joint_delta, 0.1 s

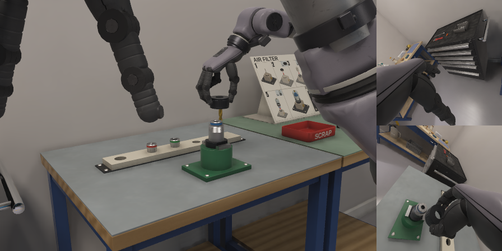R joints -1 63 120 62 -65 5, 469 -417 183, 0 -1 -100, 92 39 0, 44, tips 15 16 124, 23 76 126, 5 75 125, -12 42 57, -28 39 51. L joints 39 0 112 0 -114 0, 560 272 291, 0 0 -100, -100 0 0, 96, tips 15 12 123, 26 -105 124, 5 -106 125, -16 -106 122, -40 -102 103. Torso joints 537. Base. Camera 451 490 330, 11 -97 -23, -99 -11 -2

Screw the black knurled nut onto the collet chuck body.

R563375506459384429485t501517497i499491499m500492498r500500500l500500500 L499499501500500500500 B500500500
